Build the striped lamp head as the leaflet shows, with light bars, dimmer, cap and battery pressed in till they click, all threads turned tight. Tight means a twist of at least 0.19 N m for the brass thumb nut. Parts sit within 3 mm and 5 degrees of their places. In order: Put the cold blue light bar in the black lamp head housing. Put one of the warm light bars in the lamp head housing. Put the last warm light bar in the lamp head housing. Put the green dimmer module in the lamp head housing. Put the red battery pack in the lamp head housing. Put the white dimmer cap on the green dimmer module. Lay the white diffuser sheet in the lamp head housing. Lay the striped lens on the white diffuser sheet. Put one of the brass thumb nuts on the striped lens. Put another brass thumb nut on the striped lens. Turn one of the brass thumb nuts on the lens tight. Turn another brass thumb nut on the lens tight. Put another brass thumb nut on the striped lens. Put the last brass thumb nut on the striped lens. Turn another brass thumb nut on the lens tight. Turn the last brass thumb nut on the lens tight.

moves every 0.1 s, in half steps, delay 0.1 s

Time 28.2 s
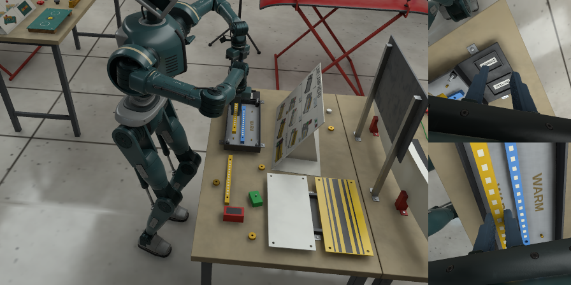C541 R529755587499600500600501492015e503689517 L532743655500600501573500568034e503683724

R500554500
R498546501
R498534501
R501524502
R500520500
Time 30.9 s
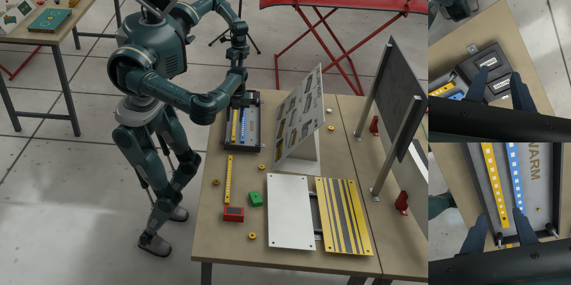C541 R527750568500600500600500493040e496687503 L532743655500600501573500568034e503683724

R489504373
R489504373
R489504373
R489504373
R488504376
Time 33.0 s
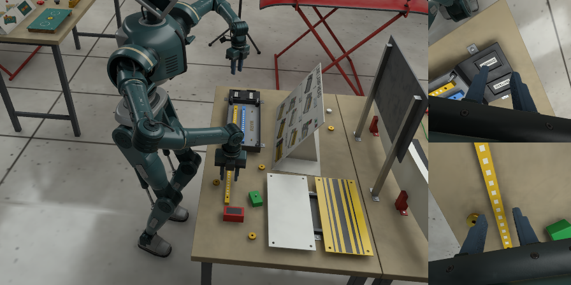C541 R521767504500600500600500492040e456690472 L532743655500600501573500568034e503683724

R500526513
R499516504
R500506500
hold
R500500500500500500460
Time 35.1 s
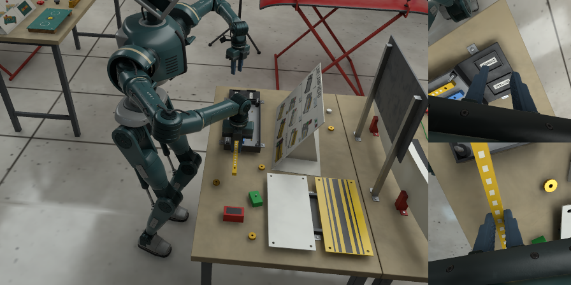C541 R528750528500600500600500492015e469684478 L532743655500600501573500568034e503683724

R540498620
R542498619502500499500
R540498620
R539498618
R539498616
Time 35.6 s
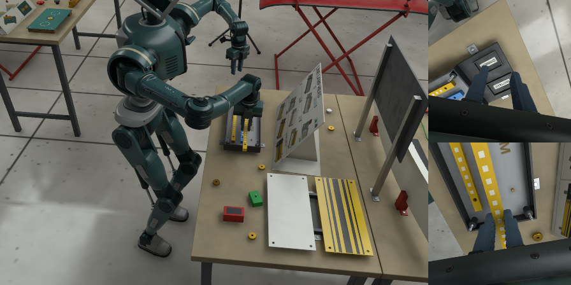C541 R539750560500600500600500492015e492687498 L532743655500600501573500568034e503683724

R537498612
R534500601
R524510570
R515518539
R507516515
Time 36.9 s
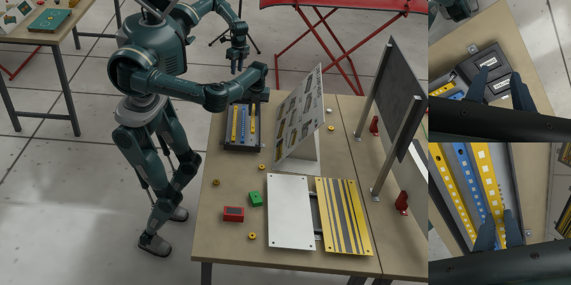C541 R548753586500600500600500492015e506689524 L532743655500600501573500568034e503683724

R500500500
hold
R500504500
R500522500501500502500
R501544502
R501554502503500501500
R498552501
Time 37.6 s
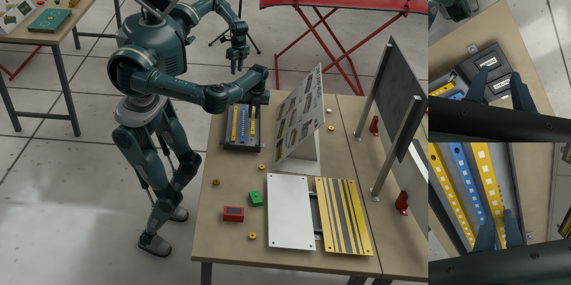C541 R549757586499600500600501492015e506692524 L532743655500600501573500568034e503683724

R498542501
R498534501
R500528500
R500530500
R500532500
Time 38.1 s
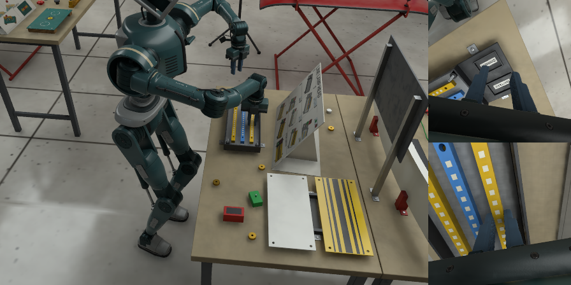C541 R548766586500600501600500492015e505697526 L532743655500600501573500568034e503683724

hold
hold
hold
hold
R497516499 L509502489500506500500
R497502497 L514502479498510501500
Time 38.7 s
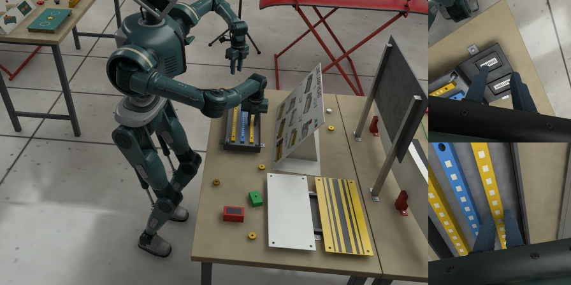C541 R548766586500600501600500492015e505697526 L532743655500600501573500568034e503683724

R495498497 L515502474498512501500
R497498497503500501510 L510498478500512500500
L506498486500508500500
R497498499
hold
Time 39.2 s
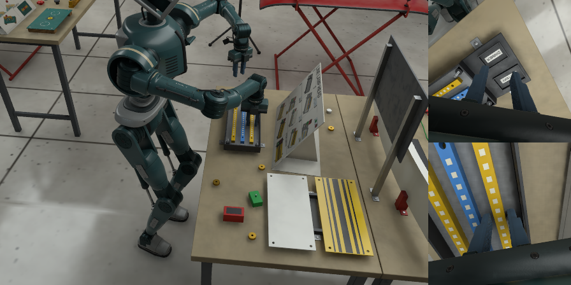C541 R548766585499600501600501492025e505697525 L535743649500600500579500561034e509685720

R499496503500500500500
R500478500
R499456498
R500432500
R500418500
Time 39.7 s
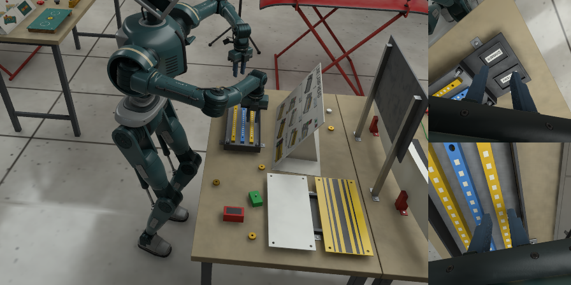C541 R548760586499600501600501492025e505694524 L535743649500600500579501561034e509685720

R500428500
R500450500
R500474500
hold
hold
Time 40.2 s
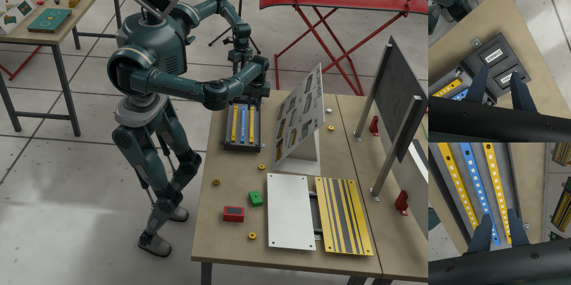C541 R548746586499600501600501492025e506686522 L535743649500600500579501561034e509685720

hold
hold
hold
R501502502
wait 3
B501499497
B503497487
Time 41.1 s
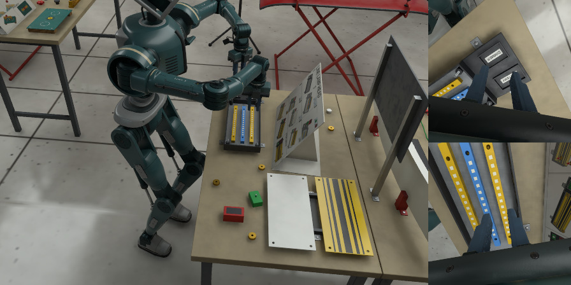C541 R548746586499600501600501492025e506686523 L535743649500600500579501561034e509685720

B507495473
B510492458
B513489446
B515487437
B517486431
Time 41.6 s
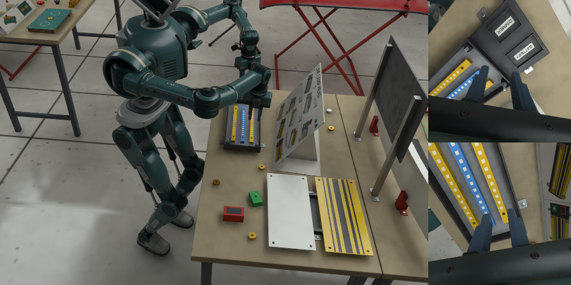C541 R547746565500600501598501478025e498686511 L543743630499600500587501549034e525685707

B518485427
B517484427
B517485429
B515487435
B514488442
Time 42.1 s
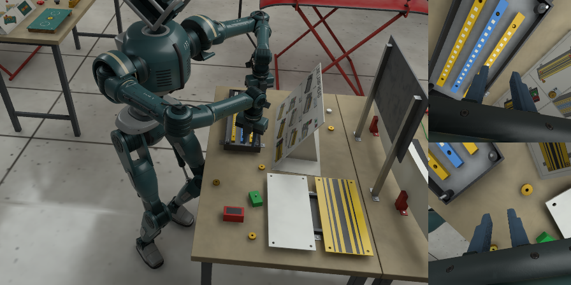C541 R538746526500600502588501453025e477686487 L552743590499600500597501524034e554685669

B511490454
B508493467
B504497480
hold
hold
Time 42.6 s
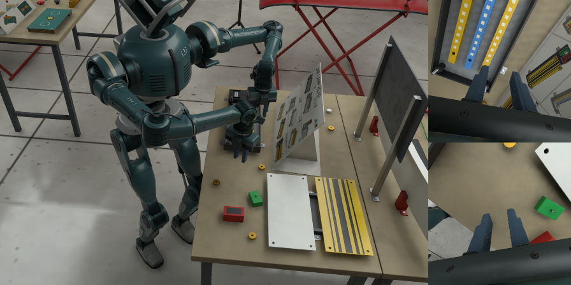C541 R530746509500600502581501441025e462686477 L552743570499600500599500511034e567685644

hold
hold
hold
hold
R481500500500498500500 L499502475500512500540
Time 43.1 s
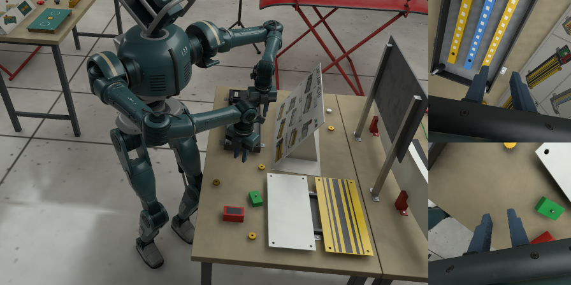C541 R530746509500600502581501442025e462686477 L552743570499600500599501511034e567685644

R459500496500496500500 L497506444500526500540
R437500493498494501500 L496510415500540500540
R420500494498492501500 L495510397500550500537
R412500494498490501500 L494512387499554498500
R414500493498490501500 L494512382499556498500
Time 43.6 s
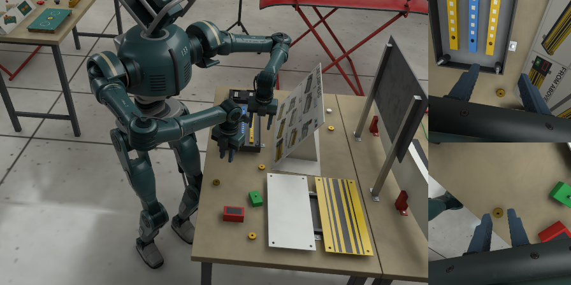C541 R515746508500600500584500446025e453686470 L551745551499600500598501479065e573690626

R431500494 L496512380500558500500
R450500495500496500500 L496512380498556501500e495508384
R474500498 L494514380497558499500e487500387
R491500499 L494512380497558499500e478500390
L491510379497558499500
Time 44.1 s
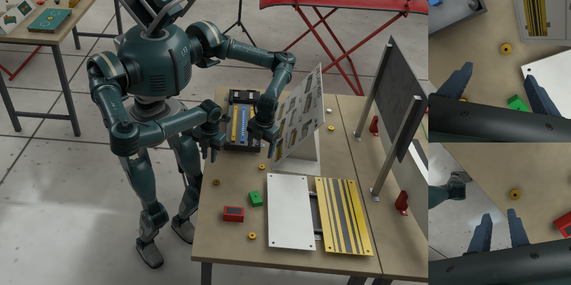C541 R502746507501600500587499450025e440685463 L549749519500600501573501432080e573694593

R500500500 L490508382497556499500
L486506383497554499500
L484506388498550501500
L486518410498540501500
L491532438497526499500
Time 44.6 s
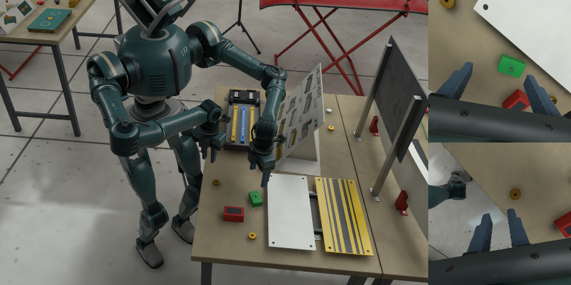C541 R502746507500600500587500450025e440685463 L545751488499600501532501405080e561694563

L497542470497514499500
L501542489
L504528499
hold
hold
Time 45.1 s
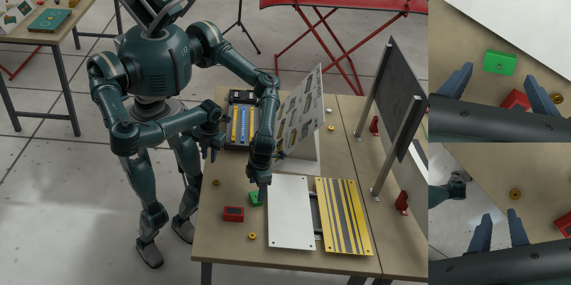C541 R502746507500600500587500450025e440685463 L544760482500600500523500403080e554697556

hold
L501516502
L501530502
L501536502
L502532499
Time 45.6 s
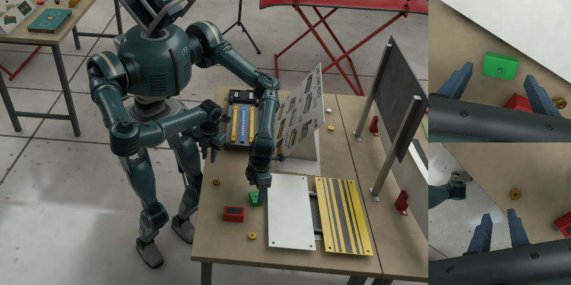C541 R502746507500600500587500450025e440685463 L544764482500600500523500403080e553699556

L502530499
L500526500
L500516500
hold
hold
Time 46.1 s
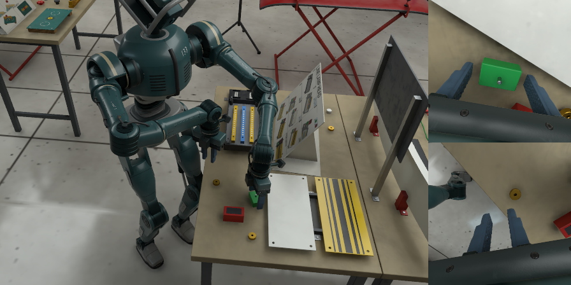C541 R502746507500600500587500450025e440685463 L544770482500600500523500403080e552702556

L500500500499498498460
L500500500499498498460
L500500500500500500460
L500500500500500500460
L500500500500500500460
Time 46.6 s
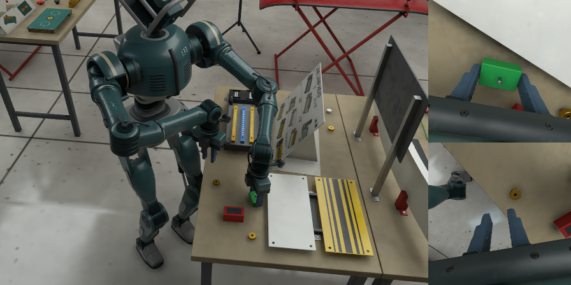C541 R502746507500600500587500450025e440685463 L544770482500600500524500403056e552702556

L500500500500500500490
L500500500500500500490
L500500500500500500490
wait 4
L500478500
L500454500
L503428501
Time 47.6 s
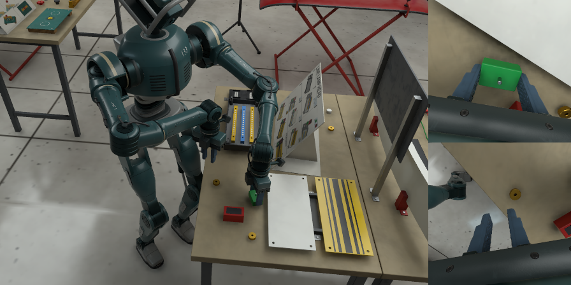C541 R502746507500600500587500450025e440685463 L544767482501600500524500403055e552701556

R499500496500502500539 L506416506501504502500
R493500479500514500500 L522416518501526502500
R485500459500530500500 L542428533500548500500
R478500431501548502500 L551452543500568500500
R480500410501564502500 L552474546500578500500
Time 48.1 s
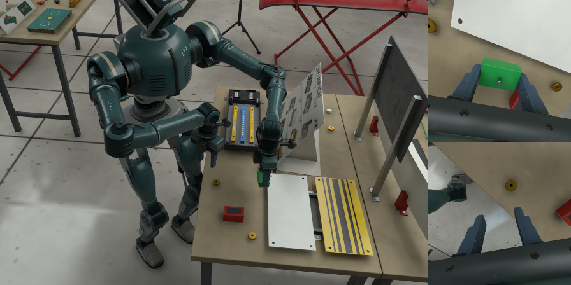C541 R499746501500600500578500437049e437685462 L550747487500600499499499400055e559692561

R504504398500572500500 L542488541500576500500
R533506397500572500500 L531494532502566499500
R562508409501566502500 L517498520502540499500
R582510422499556503500
R592512431498550501500 L500500500500502500500
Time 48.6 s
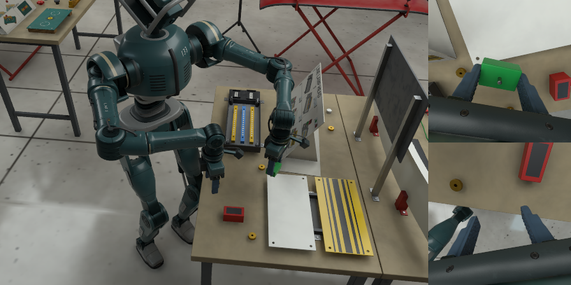C541 R507747475499600501525501403064e431686460 L559745496500600500448500415055e566689570

R586514441499544498500
R566530456499532498500
R544544474498520501500
R524550488
R510542497
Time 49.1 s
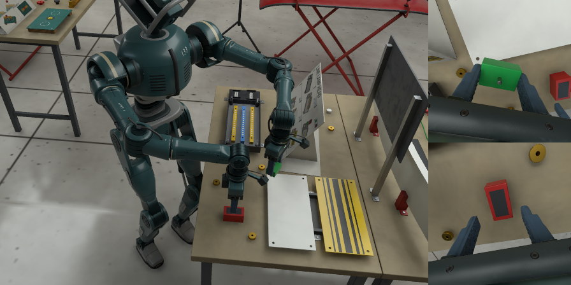C541 R524755463499600501494501400064e449690468 L559745495500600500447500415055e566689570

R500526500
R500508500499500498500
hold
R501500502
R501502502
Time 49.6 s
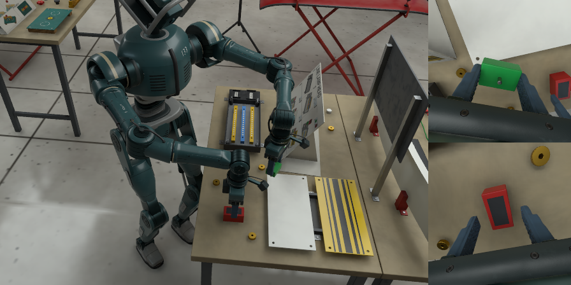C541 R524759462500600500494500400064e450693469 L559745495500600500447500415055e566689570

R501514502
R501524502499500498500
R501530502
R499528503
R501526502
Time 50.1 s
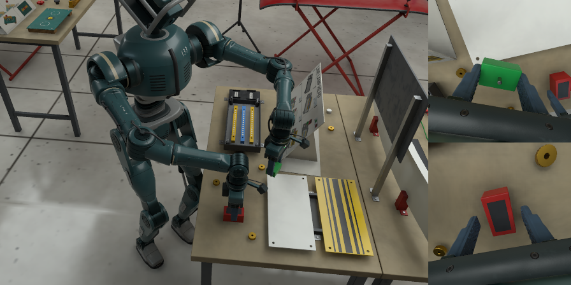C541 R525764463500600500494500400064e450695470 L559745495500600500447500415055e566689570

R500524500
R500516500
hold
hold
R500500500500500500460
R500500500500500500460
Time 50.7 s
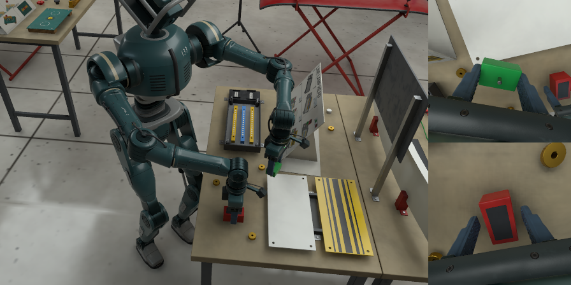C541 R525768463500600500494500400064e451698471 L559745495500600500447500415055e566689570

R500500500500500500460
R500500500500500500460
R500498500500500500460
R500500500500500500490
R500500500500500500490
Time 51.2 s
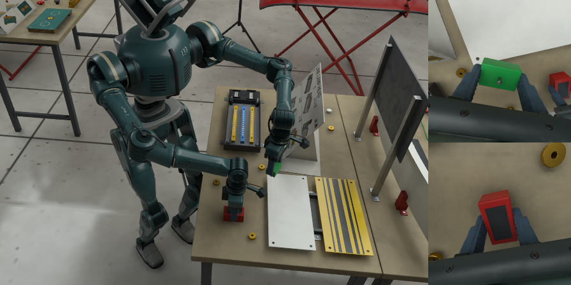C541 R525768463500600500494500400039e451698471 L559745495500600500447500415055e566689570

R500500500500500500490
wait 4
R500480500
R500458500
R500434500
R500420500
R500414500
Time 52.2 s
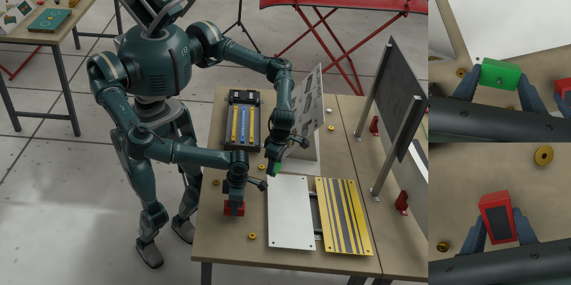C541 R524758463500600500494500400039e450694469 L559745495500600500447500415055e566689570

R500418500
R500436500
R500456500
R500478500
hold
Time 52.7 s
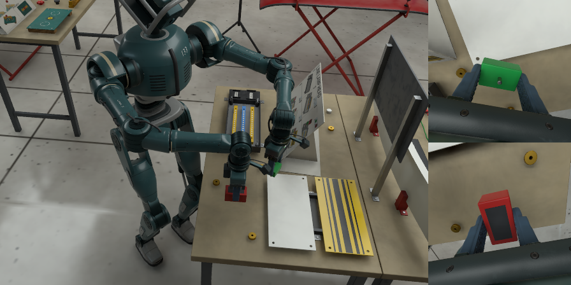C541 R525742463500600500494500400039e449685468 L559745495500600500447500415055e566689570

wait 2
B499500499
B495501495
B489501488
B484502482
B478502476
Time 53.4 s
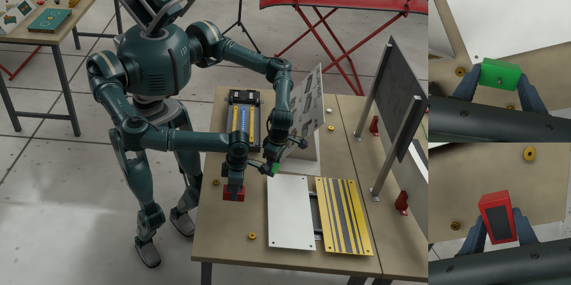C541 R522742463500600500492500400039e446684469 L557745495500600500446500416055e564689570

B473503470
B468504464
B463505458
B458505453
B454506448
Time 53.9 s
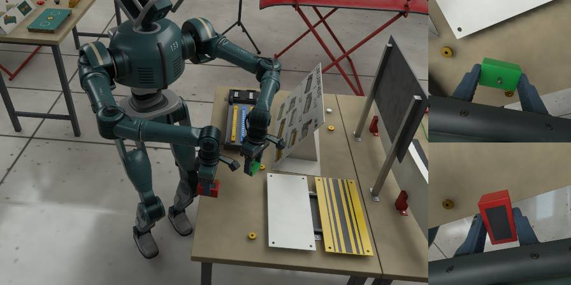C541 R499741468500600500481500402039e425684483 L537745496500600500436500423055e554689569

B450507444
B446508439
B442509434
B439510431
B436510428
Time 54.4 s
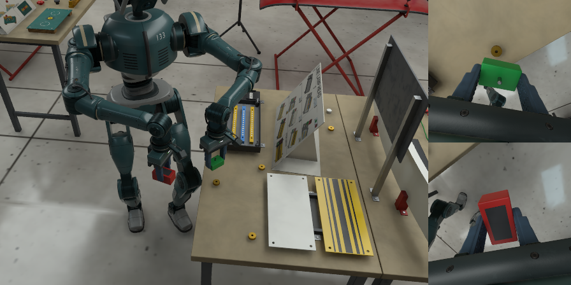C541 R460741484500600500460500408039e390684515 L503745503500600500421500439055e535689571

B434511425
B432511422
B430512420
B428512418
B427512417
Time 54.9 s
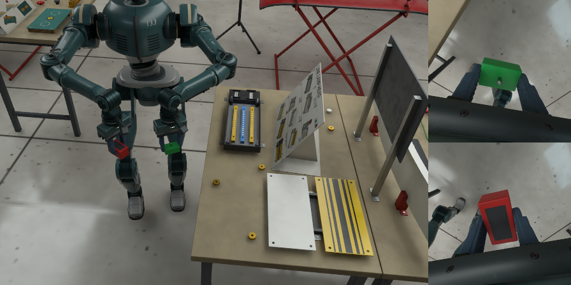C541 R416741517500600500436500424039e358685566 L462745522500600501407500463055e513689578

B426512416
B426512416
B426512416
B427513417
B428512419
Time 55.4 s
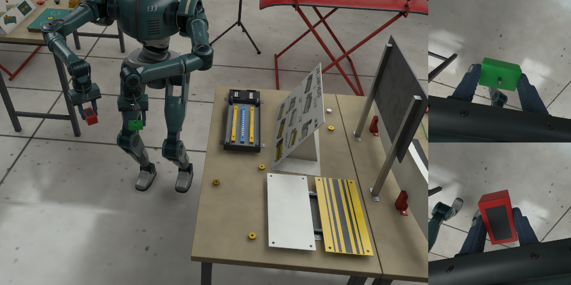C541 R380741566500600500415500447039e340684630 L426745557500600500400500494055e491689594

B430512420
B432511422
B434511424
B436510427
B439509431
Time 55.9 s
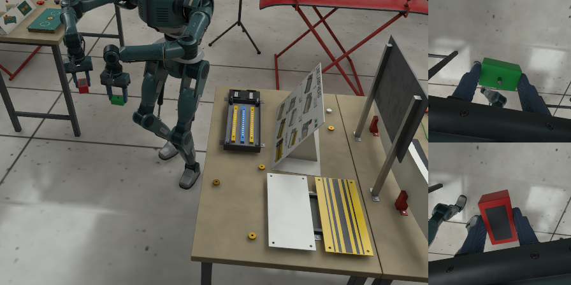C541 R361741620500600500403500475039e342685694 L403745598500600500403500524055e476689614

B442508435
B446508439
B450507443
B454506448
B458506453
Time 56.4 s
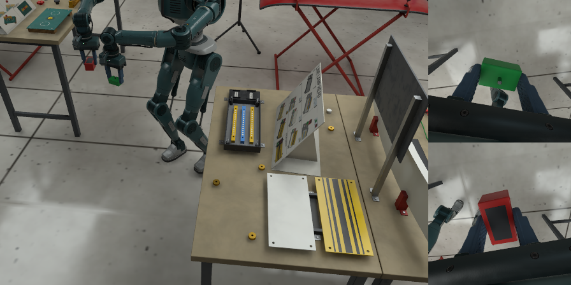C541 R359741667500600499400500499039e358684742 L394745635500600500411500546055e469689633

B464505459
B468504464
B473503469
B478502475
B484501482
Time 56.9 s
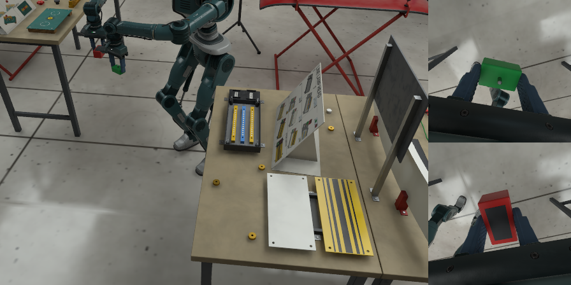C541 R363741695500600500401500514039e374684770 L393745659500600500419500559055e467689646

B490501488
B495501494
B498502502
B498505512
B497509523
